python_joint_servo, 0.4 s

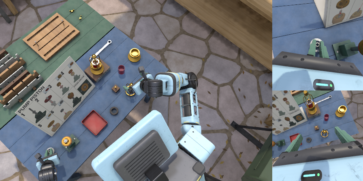R joints 112 52 -42 123 -109 114 59, 498 -292 330, 62 -6 -78, -9 -100 0, 110. L joints 69 51 -39 103 -124 64 10, 619 290 47, 60 -27 -75, -43 -90 -1, 13. Torso joints 387. Base. Camera 260 56 1407, 17 -28 -95, -74 -67 7
right.servo_j([1.958, 0.912, -0.731, 2.138, -1.905, 1.993, 1.036])
right.gripper.move(0.110)
left.servo_j([1.208, 0.885, -0.677, 1.790, -2.169, 1.113, 0.180])
left.gripper.move(0.013)
torso.move(0.387)
base.move(0.000, 0.000, 0.000)

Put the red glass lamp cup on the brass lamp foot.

right.servo_j([1.956, 0.913, -0.731, 2.139, -1.906, 1.992, 1.036])
left.servo_j([1.411, 0.857, -0.672, 1.894, -2.106, 1.351, 0.301])
left.gripper.move(0.009)
